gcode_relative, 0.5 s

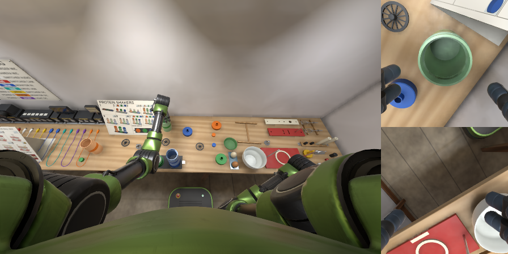R 190 -520 213, 0 0 -100, 48 88 0, 88, tips 0 -53 145, 12 52 147, -12 52 147. L 662 188 183, -1 0 -100, 92 39 -1, 95, tips 0 56 145, 12 -55 147, -12 -56 147. Base. Camera 100 -1 968, 50 0 -86, 0 -100 0

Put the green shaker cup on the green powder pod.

T1 G91 G1 X0.0 Y0.0 Z0.0 A0.0 B0.0 C0.0 S88.6
T2 G91 G1 X-3.6 Y13.3 Z-35.8 A0.0 B-0.5 C-0.5 S95.3
